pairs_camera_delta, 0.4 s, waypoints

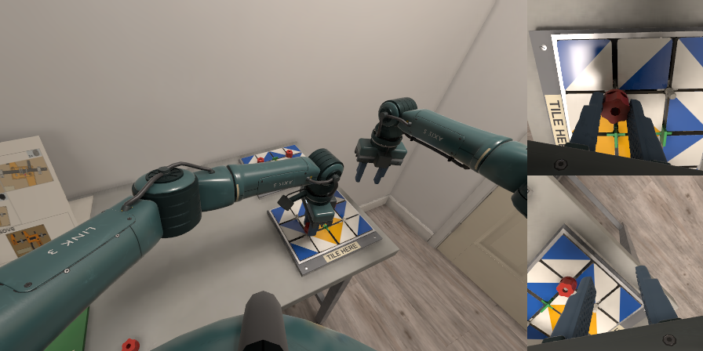R 304 8 661, -1 73 68, 99 10 -9, 42. L 125 137 607, 0 74 67, -15 -66 73, 26. Base. Head 0 42. Camera 572, 0 -74 -67

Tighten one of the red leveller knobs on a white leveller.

R: position x=+0 y=+0 z=+0 | L: position x=+0 y=+4 z=+4 rotation rx=+0.0 ry=-0.4 rz=-0.3 grip=-25 | base forward=+0 left=+0 turn_left=+0.0 | head pan=-0.1 tilt=+0.0
